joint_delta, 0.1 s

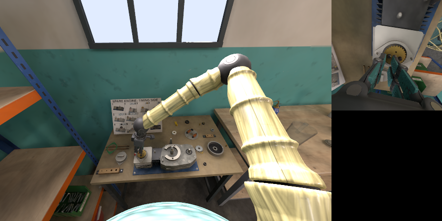R joints 112 12 54 117 -86 -42 17, 567 138 931, 4 21 -98, -99 16 -1, 16. Torso joints 715. Camera 136 -7 1577, 79 -6 -61, -7 -100 0

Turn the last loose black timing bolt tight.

R478515522487554476246500 T499
